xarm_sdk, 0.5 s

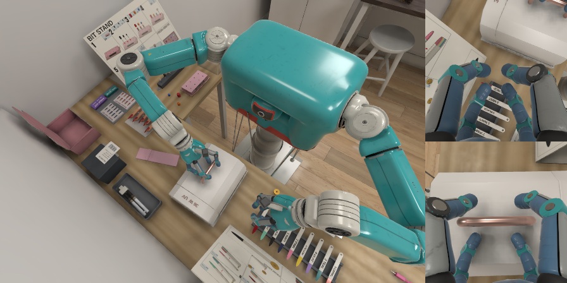R 410 -28 136, -5 60 -80, 76 -49 -42, 61, tips 0 -37 123, 37 0 123, 0 37 123, -37 0 123. L 433 189 219, 30 -53 -79, -34 -83 44, 22, tips 0 18 123, 18 0 123, 0 -18 123, -18 0 123. Base. Camera 545 188 828, -29 -35 -89, -65 75 -9
right.set_servo_cartesian([410.0, -28.1, 135.8, -152.4, -26.0, 44.4])
right.set_gripper_position(408)
right.move_thumb(0.0, -36.9, 123.2)
right.move_index(36.5, 0.0, 123.2)
right.move_middle(0.0, 37.1, 122.9)
right.move_ring(-36.8, 0.0, 122.9)
left.set_servo_cartesian([432.7, 189.1, 219.4, 151.2, -25.3, -8.8])
left.set_gripper_position(150)
left.move_thumb(0.0, 17.9, 123.4)
left.move_index(17.8, 0.0, 123.3)
left.move_middle(0.0, -17.8, 123.2)
left.move_ring(-18.4, 0.0, 123.5)
base.move(0.0, 0.0, 0.0)

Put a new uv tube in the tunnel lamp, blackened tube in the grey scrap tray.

right.set_servo_cartesian([412.2, -60.3, 176.4, -152.8, -25.6, 44.5])
right.move_thumb(0.0, -37.2, 123.2)
right.move_index(37.0, 0.0, 123.4)
right.move_middle(0.0, 37.2, 122.9)
right.move_ring(-36.6, 0.0, 123.1)
left.set_servo_cartesian([432.5, 189.1, 219.4, 151.2, -25.3, -8.8])
left.move_index(17.5, 0.0, 123.6)
left.move_middle(0.0, -17.7, 123.2)
left.move_ring(-18.3, 0.0, 123.6)
base.move(-0.2, 0.0, 0.0)
